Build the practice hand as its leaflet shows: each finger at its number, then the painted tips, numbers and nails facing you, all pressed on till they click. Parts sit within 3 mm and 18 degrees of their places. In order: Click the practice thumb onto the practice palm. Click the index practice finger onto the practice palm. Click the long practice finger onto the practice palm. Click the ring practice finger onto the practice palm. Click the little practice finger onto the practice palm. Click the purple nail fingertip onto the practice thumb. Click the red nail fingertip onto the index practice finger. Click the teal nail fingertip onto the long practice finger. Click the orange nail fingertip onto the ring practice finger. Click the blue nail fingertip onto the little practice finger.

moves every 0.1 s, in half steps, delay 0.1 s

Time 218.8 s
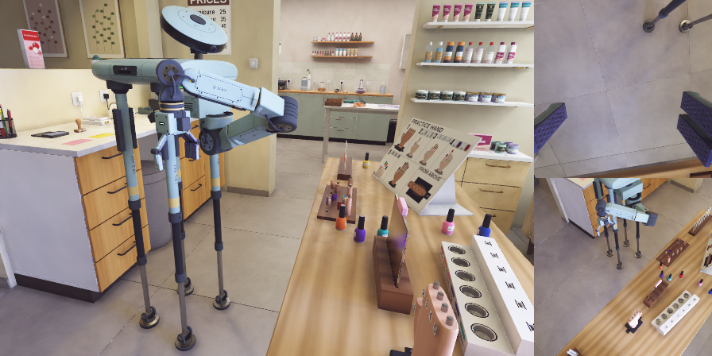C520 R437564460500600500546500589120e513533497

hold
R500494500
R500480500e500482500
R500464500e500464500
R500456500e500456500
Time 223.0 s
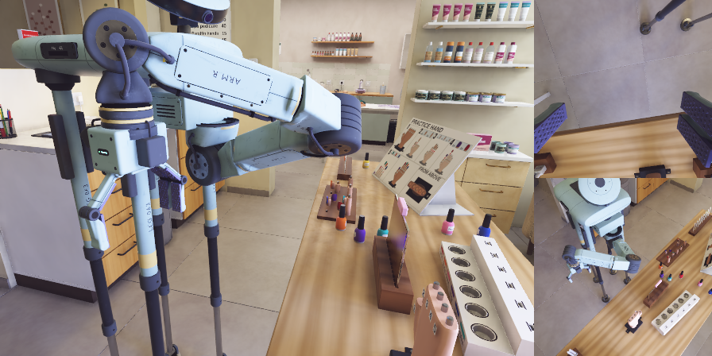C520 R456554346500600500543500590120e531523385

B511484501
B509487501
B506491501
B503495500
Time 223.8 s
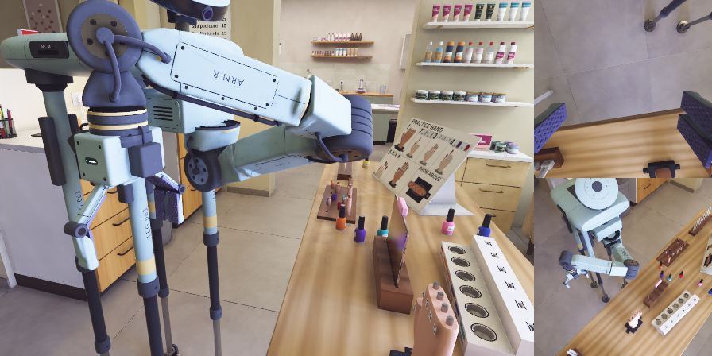C520 R457554339500600500543500590120e532523378

R517502517500498500500
R538502536500494500500
R559502555500490500500e551496573
R574504567500488500500e558488603
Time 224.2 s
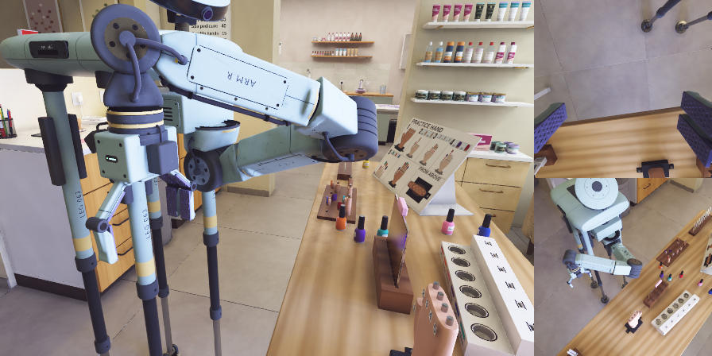C520 R464554345500600500539500592120e539523387

R580506576500486500500e559504610
R581506577503486500500e554506618
R580504573503486500500e542502626
R580504573501486499500e532500636
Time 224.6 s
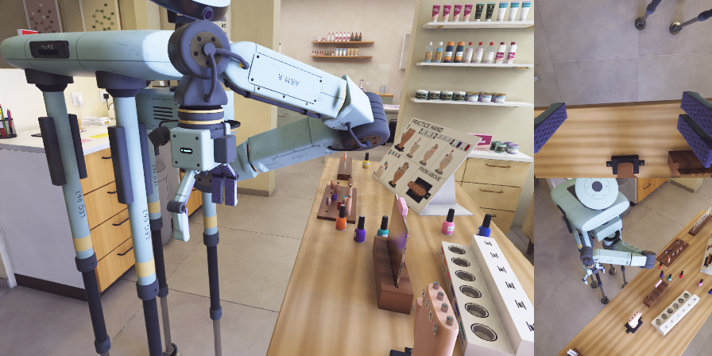C520 R481556361500600499529501596120e550524413

R581506577501486499500e521502645
R582506579503486500500e506500656
R581504577503488500500e492502658
R581504575501488499500e472496658
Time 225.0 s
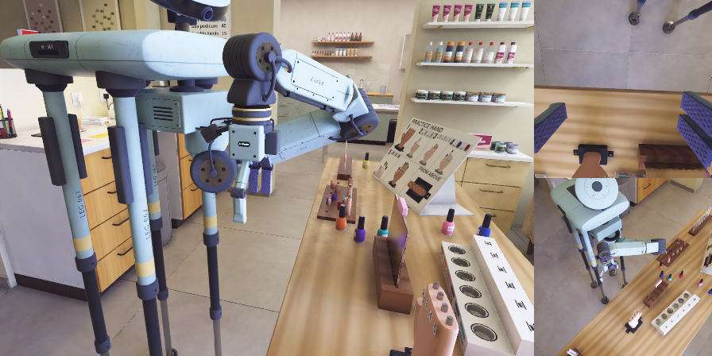C520 R498557378500600499520501598120e552525445

R581504575501486499500e460500651
R580504576501486499500e446500645
R580506576503486500500e433498635
R581506577503486500500e423498625
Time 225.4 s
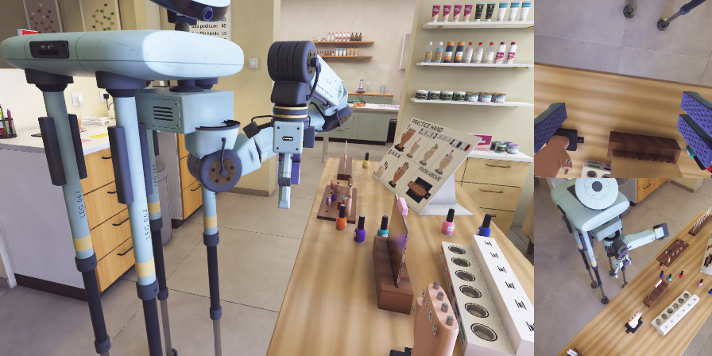C520 R515558395500600499510501600120e540525477

R578506577501486499500e415494608
R577508579501486499500e414494595
R574510582501486499500e413494582
R571512587501486499500e418506571
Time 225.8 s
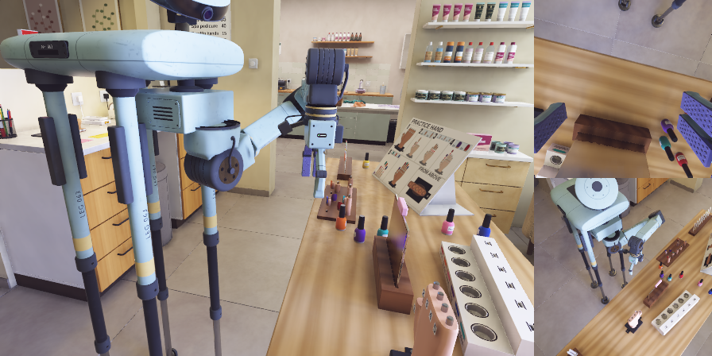C520 R531560412499600500499500600120e522525498

R561516589501486499500e420508561
R555520594501486499500e410498554
R550522594501488499500e412496547
R547524600501486499500e423512541
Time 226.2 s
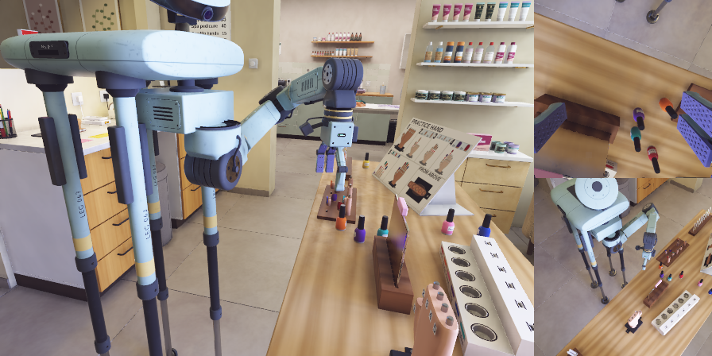C520 R543564432499600500490500599120e504526510

R538528600501486499500e422508534
R531532601501486499500e422510531
R524532602501486499500e430518526
R521534602501486499500e429506519
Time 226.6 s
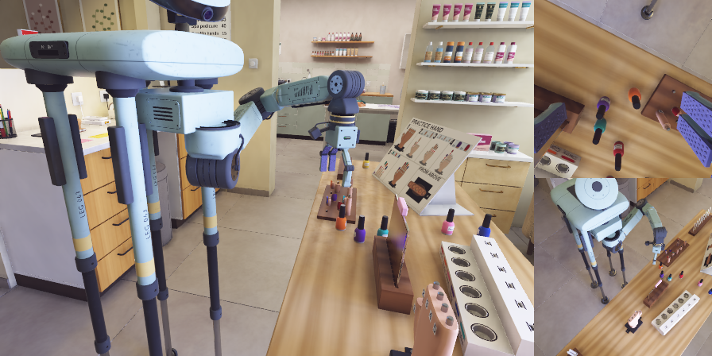C520 R549570454499600499480501598120e488530516

R521536602501486499500e435502513
R518534602501486499500
R516534602501488499500
R516536602501488499500
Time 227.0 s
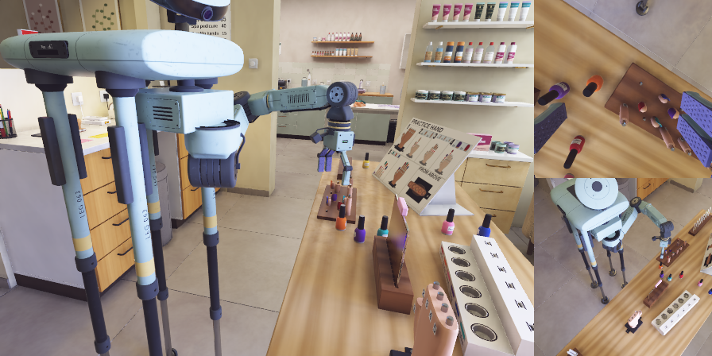C520 R553578476500600499470501595120e475534519

R517536601503486500500
R516536596503486500500
R512530578503490500500
R508522557501492499500e493524504
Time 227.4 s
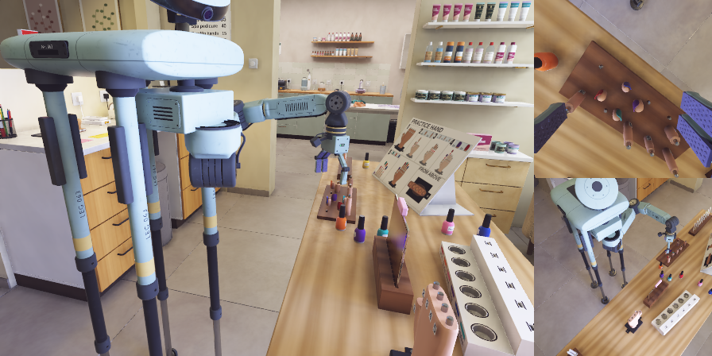C520 R555585496500600499462500592120e470540521

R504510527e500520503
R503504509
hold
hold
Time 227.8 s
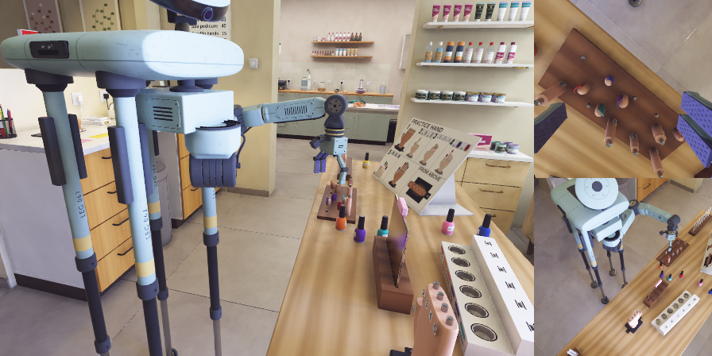C520 R556586499500600500460500592120e470543522

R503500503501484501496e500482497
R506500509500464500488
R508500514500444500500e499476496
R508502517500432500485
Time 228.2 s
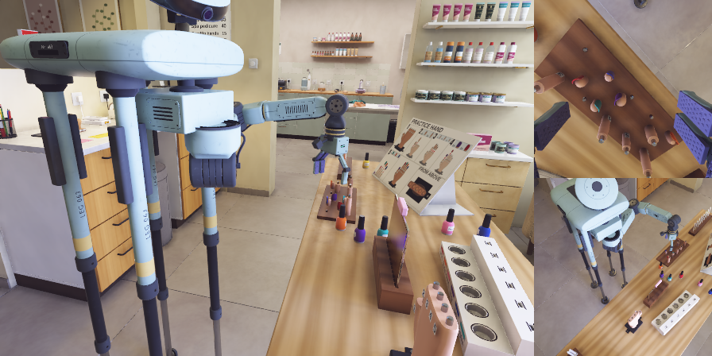C520 R557586501500600500439500579108e470539521

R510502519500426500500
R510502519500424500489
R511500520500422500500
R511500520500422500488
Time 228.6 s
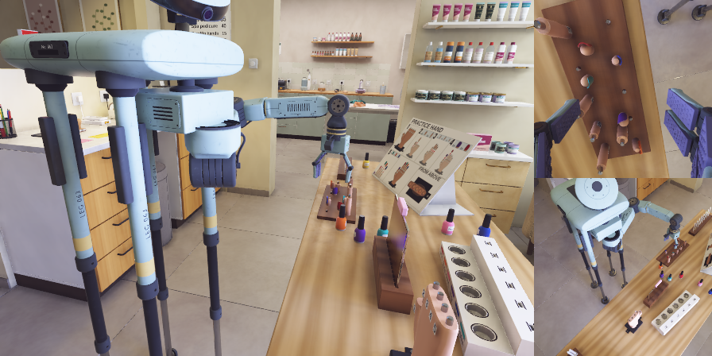C520 R559587505500600500406500534093e470535520

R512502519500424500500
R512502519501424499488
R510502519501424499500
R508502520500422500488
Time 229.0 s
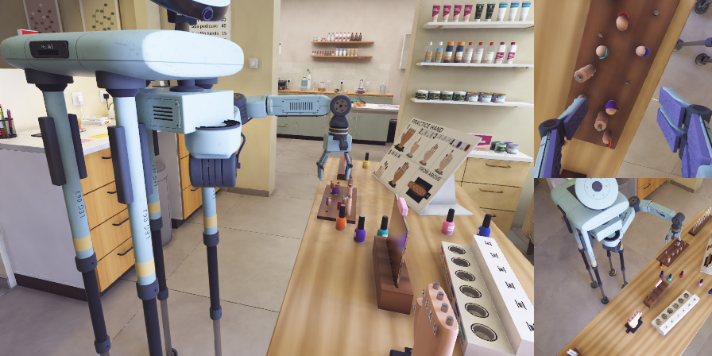C520 R561587509500600500402500478078e472532519

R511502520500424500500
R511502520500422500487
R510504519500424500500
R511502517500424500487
